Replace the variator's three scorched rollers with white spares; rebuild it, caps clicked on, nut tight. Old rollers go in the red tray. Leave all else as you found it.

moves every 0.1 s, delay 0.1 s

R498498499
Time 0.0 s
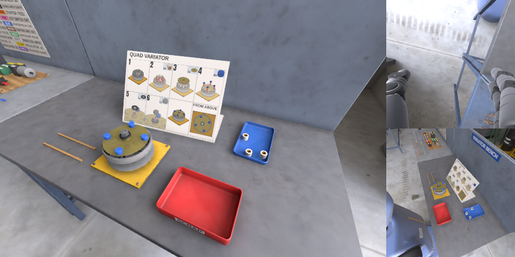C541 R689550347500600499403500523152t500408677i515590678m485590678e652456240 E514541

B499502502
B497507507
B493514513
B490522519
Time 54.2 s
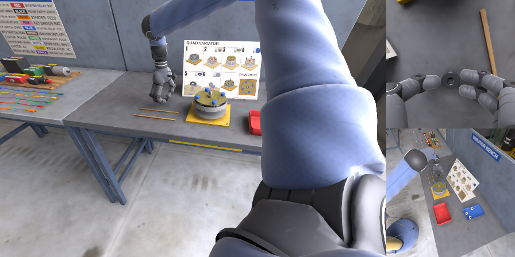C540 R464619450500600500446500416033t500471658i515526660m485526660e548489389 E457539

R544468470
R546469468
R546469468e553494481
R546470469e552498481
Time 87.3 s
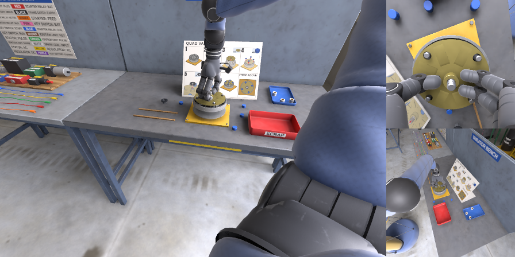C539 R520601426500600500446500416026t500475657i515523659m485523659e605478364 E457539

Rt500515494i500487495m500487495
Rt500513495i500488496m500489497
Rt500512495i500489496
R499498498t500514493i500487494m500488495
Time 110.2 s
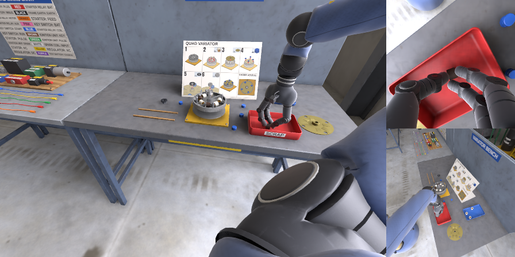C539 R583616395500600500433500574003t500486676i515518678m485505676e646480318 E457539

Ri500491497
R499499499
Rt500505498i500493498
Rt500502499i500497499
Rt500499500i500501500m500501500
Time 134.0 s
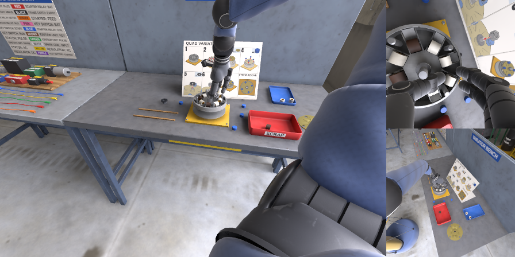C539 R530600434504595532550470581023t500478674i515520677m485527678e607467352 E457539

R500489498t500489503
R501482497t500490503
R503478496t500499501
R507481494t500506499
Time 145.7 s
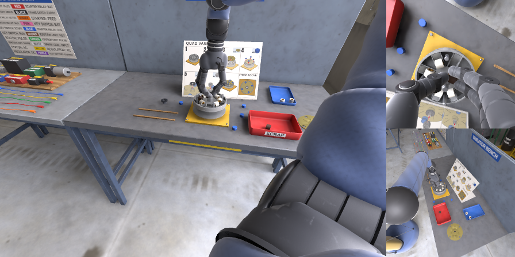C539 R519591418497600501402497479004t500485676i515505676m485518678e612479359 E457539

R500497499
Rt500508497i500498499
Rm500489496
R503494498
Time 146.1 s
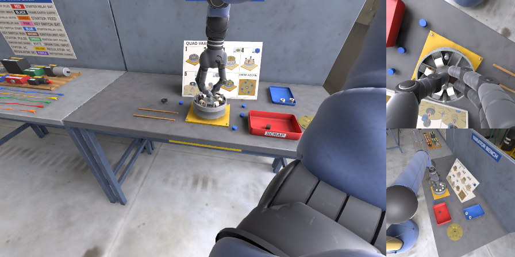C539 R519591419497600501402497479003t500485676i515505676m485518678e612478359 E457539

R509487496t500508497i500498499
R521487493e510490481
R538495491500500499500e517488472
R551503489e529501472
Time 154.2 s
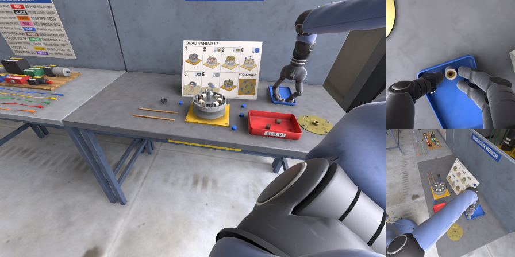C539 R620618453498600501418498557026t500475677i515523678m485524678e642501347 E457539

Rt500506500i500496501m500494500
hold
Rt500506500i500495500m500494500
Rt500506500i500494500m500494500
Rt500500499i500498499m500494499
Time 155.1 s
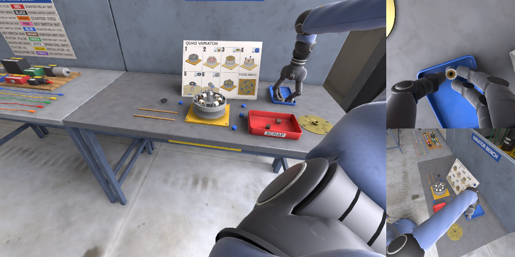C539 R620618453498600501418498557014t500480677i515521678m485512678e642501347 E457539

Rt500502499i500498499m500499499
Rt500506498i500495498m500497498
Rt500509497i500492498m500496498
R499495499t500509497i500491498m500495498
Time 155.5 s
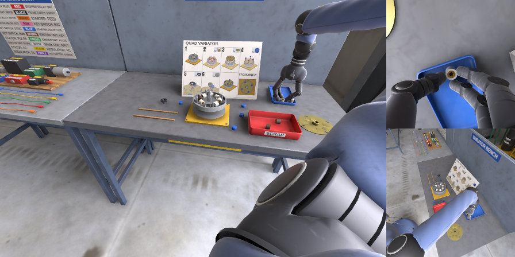C539 R620618453498600501418498557010t500481676i515520678m485508677e642501347 E457539

R499490498i500491497
R500484498i500489497m500497499
R500480498i500489496
R500484498
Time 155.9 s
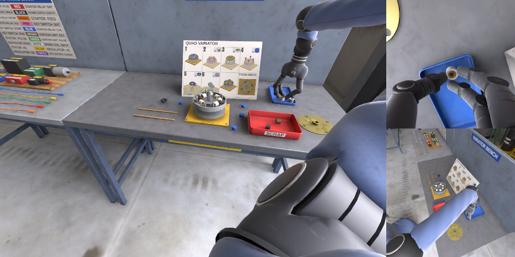C539 R620612453498600501418498557007t500483676i515521679m485503675e641498345 E457539

R500492499
hold
hold
hold
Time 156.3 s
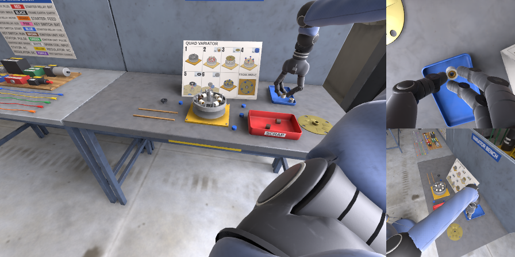C539 R620611453498600501418498557006t500483676i515521679m485503675e640498345 E457539

R497492496502496502500
R493487494504491505500e507497488
R489490491507484510500e508487478
R487496489510479513500e507481472
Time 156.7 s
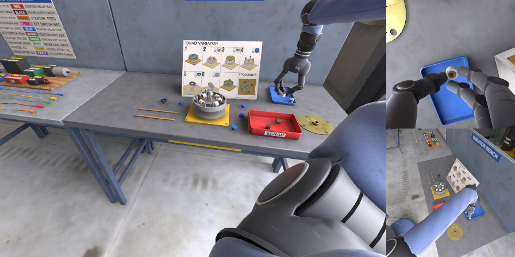C540 R618608452492600504413491549006t500483676i515521679m485503675e642496342 E457539

R485498487513476514500e507480468
R484499486515476514500e511488467
R484499486516476513500e518501468
R484500486518477513500e525515469
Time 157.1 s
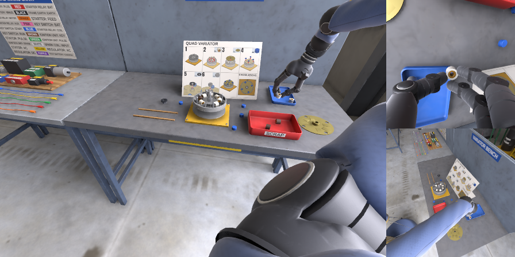C539 R611608448469594515406467512006t500483676i515520678m485503675e645487328 E457539

R484500487519478512500
R484500487521478512500
R484500488523479511500
R483501488523481510500
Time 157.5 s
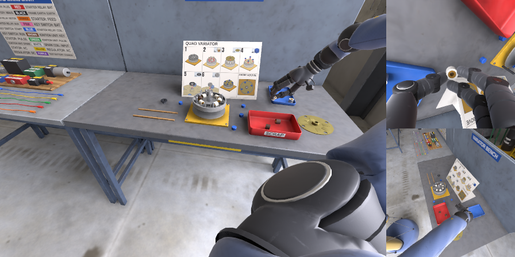C539 R603608443447580527416455469006t500483676i515520678m485503675e656493313 E457539

R483501487524482509500
R483503488525483508500
R484510489523486507500
R487517492519490506500
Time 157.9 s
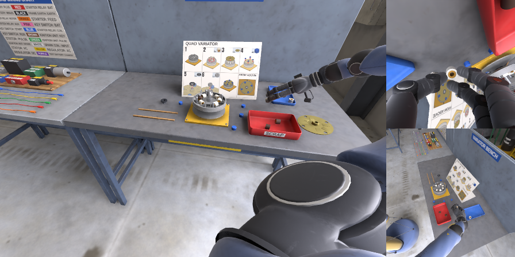C539 R595609438429561535435463434006t500483676i515520678m485503675e665505303 E457539

R492518496512494504500
R497515498
R500510498
R501505498
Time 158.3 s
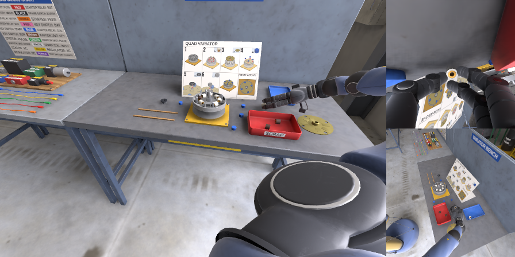C539 R592617437424552538442470424006t500483676i515520678m485503675e669514302 E457539

R501501499500500500500
Ri500488496
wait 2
R499499499
hold
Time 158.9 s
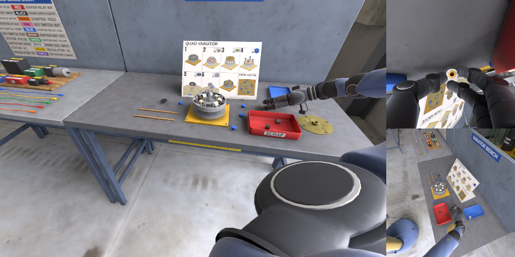C539 R593618437424552538442470424006t500483676i515520678m485503675e669515302 E457539

R498499500
hold
hold
R500499499
hold
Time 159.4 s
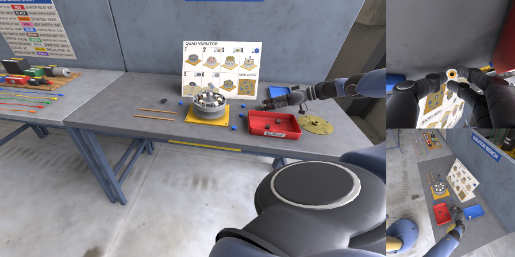C539 R593618437424552538442470424006t500483676i515520678m485503675e669515302 E457539

Rt500505499i500491497
Rt500502500i500497499
Rt500499500i500501500m500501500
Rt500498499i500502500m500503500
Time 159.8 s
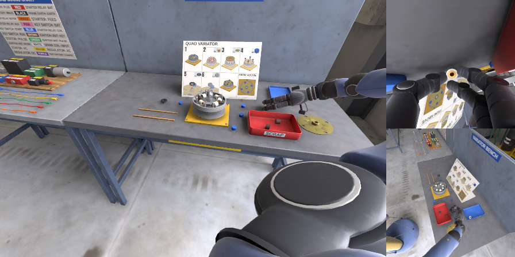C539 R593618437424552538442470424008t500482676i515521679m485503675e669515302 E457539

Rt500497499i500503500m500504500
Rt500496500i500504500m500505501
Rt500493501i500506500m500516502
Rt500496500i500502499m500516502
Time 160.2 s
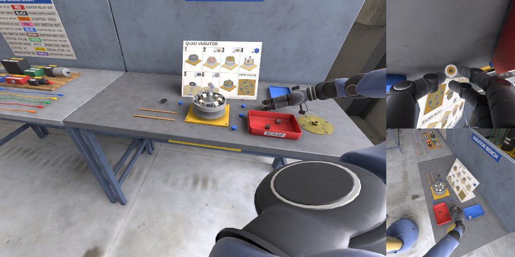C539 R593618437424552538442470424018t500477676i515526679m485510676e669515302 E457539

Rt500497501i500499500m500514502
Rt500499500
Ri500498500
R498497500498500496500
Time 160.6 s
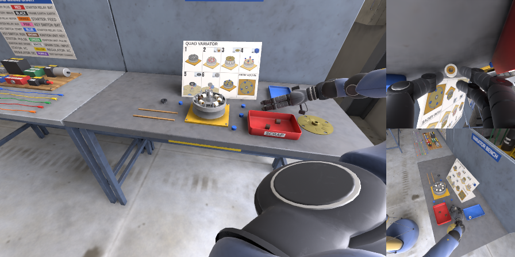C539 R593618437424552538442470424027t500475676i515525679m485523678e669515302 E457539

R497496500495500491500m500501500
R496495500494500488500
R496495500493500487500
R497494500492500486500
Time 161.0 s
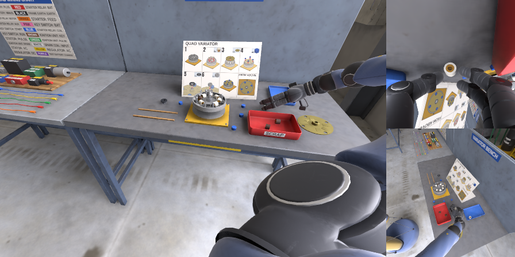C539 R592617437432565534438473426027t500474676i515525678m485524678e665507305 E457539

R497494501492500486500
R496494501492500486500
R496495500492500486500
R496495500492500486500
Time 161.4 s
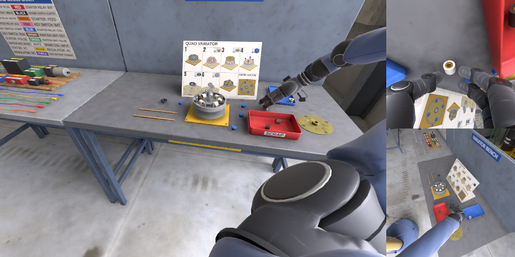C539 R592616437447581525433478429027t500474676i515525678m485524678e656493313 E457539

R496495501493500486500
R496495501493501486500
R496495500493501486500
R497496499493500488500
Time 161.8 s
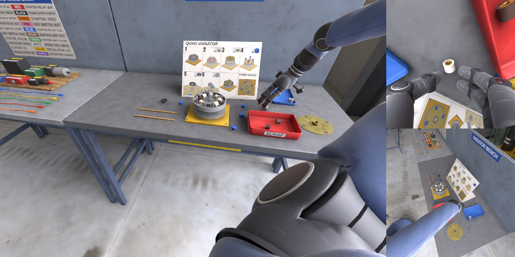C539 R591615437465592516428485432027t500474676i515525678m485524678e644481322 E457539

R497497499494500491500
R498497500497500495500
hold
hold
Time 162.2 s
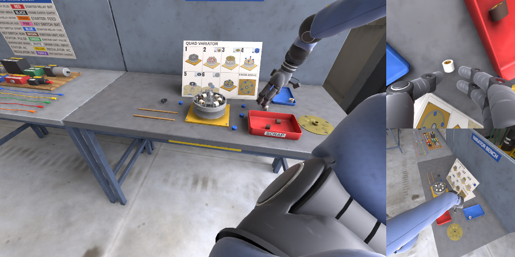C539 R590614437476597510427489433027t500474676i515525678m485524678e635475330 E457539

hold
hold
hold
R501498498
hold
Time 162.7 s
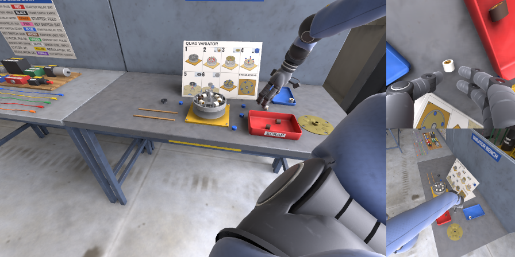C539 R590614437476597510427489433027t500474676i515525678m485524678e634475330 E457539

hold
R500498499
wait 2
R502502498500502500500
R503505497500505500500
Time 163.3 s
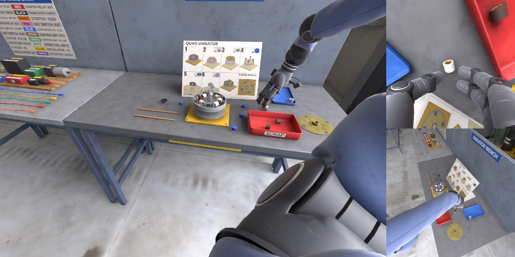C539 R591614437476597510427489433027t500474676i515525678m485524678e634474330 E457539

R504506496500505500500
R504506496500505500500
hold
hold
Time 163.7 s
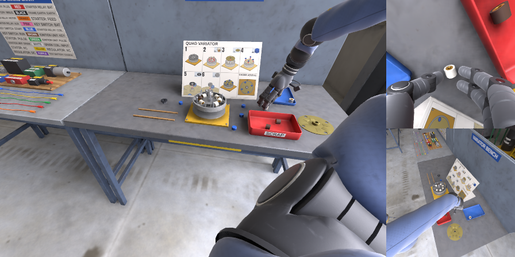C539 R592617436477597512422488438027t500474676i515525678m485524678e636476330 E457539

hold
hold
Rt500504500i500494500m500495500
hold
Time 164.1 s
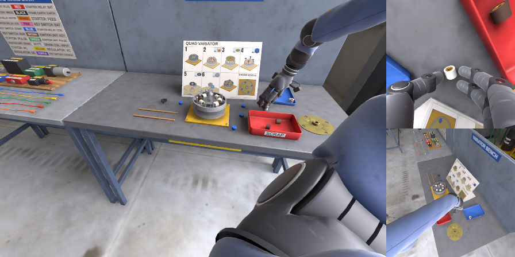C539 R592618436477597512422489439027t500474676i515524678m485524678e636477330 E457539

Rt500504500
Rt500504500i500494500m500495500
Rt500504500i500494500m500495500
Rt500504500m500495500
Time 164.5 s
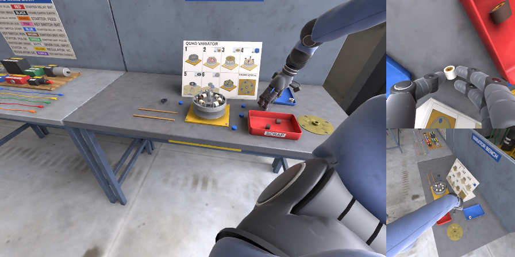C539 R592618436477597512422489439016t500480676i515518679m485518678e636477330 E457539

Rt500499500i500500499m500495500
R500499499m500495500
Rm500495500
Rm500495500
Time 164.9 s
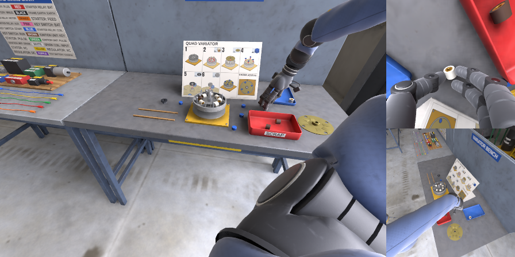C539 R592618436477597512422489439013t500479677i515518678m485511678e636477330 E457539

Rm500499500
Rt500505499i500496499m500498499
Rt500509497i500493498m500496497
Rt500510496i500492497m500495497
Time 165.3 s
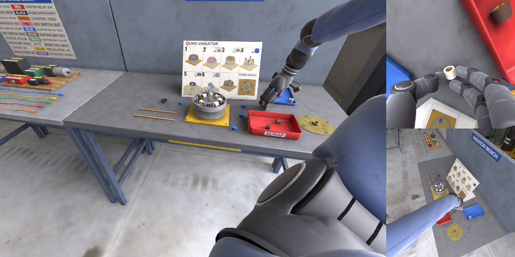C539 R592618436477597512422489439010t500480676i515517678m485509678e636477330 E457539

R500495499t500508497i500492497
R500491499t500508497i500490497m500497499
R500486498
R500483498m500498500
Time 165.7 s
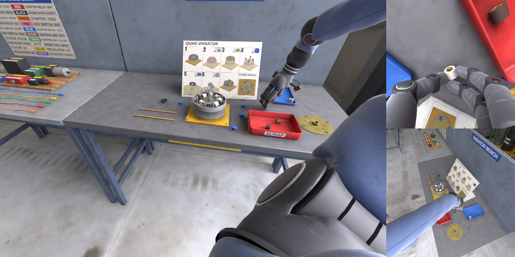C539 R592616436477597512422488439005t500483675i515518678m485504675e636476329 E457539

R499486499i500488496
R499493499m500498500
Rt500508497i500487495
hold
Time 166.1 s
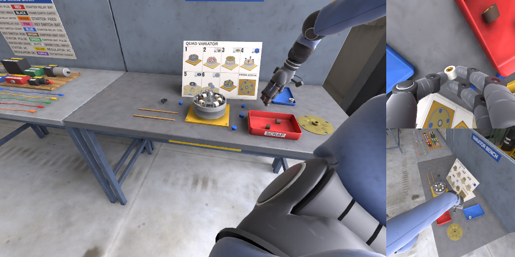C539 R592612436477597512422489439004t500483675i515518678m485502675e635474327 E457539

hold
R496488497
R489478495500499500500
R473474491498496500500
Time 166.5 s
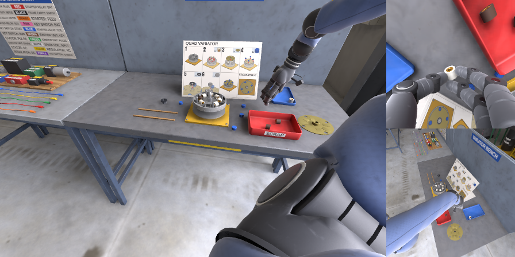C539 R591609436477597512422488439004t500483675i515518678m485501675e635473326 E457539

R458475487496494500500e484488507
R449479486496494501500e482489510
R446481485496493501500e484492512
R445482484495493501500e486495514
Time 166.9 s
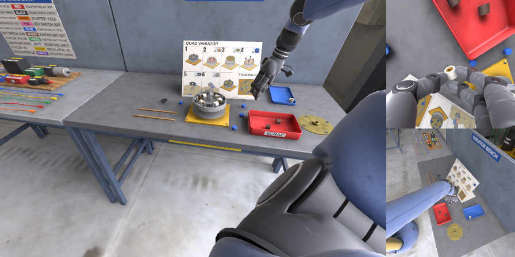C539 R573599430476597505427485433004t500483675i515518678m485501675e629466326 E457539

R445482484495493502500e486496515
R446482484496493503500e486497515
R445481483496493503500
R445481483495493502500
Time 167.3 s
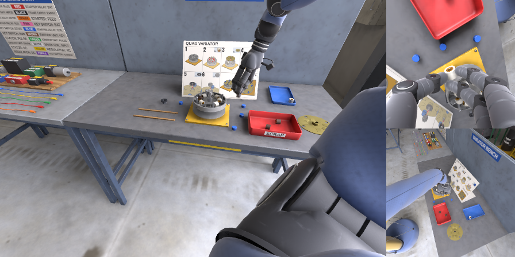C539 R549592423474597496435480427004t500483675i515518678m485501675e622463331 E457539

R445483484495493502500e495512523
R447487485496493503500e499518526
R452494486496494504500e493513525
R463507489497495503500t500507498i500486495e491511524
